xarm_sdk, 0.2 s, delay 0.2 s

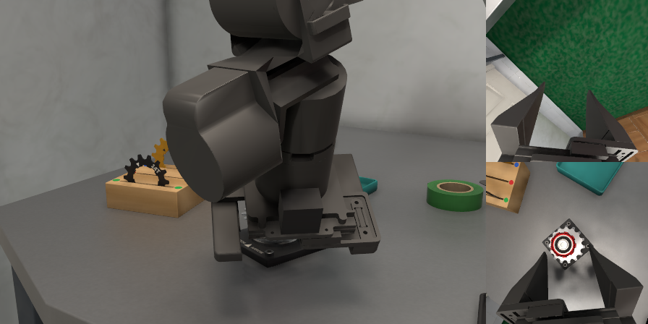R 401 -235 41, -5 -49 -87, -100 9 1, 75. L 398 294 108, 0 1 -100, 1 100 1, 75. Camera 517 270 232, -16 -95 -26, -99 17 -2
right.set_servo_cartesian([400.9, -234.6, 41.1, 179.5, -29.8, -94.8])
right.set_gripper_position(850)
left.set_servo_cartesian([398.0, 294.3, 108.2, 179.4, -0.1, 179.3])
left.set_gripper_position(850)

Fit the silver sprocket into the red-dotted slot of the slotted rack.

right.set_servo_cartesian([400.4, -234.8, 36.2, 179.7, -29.6, -94.9])
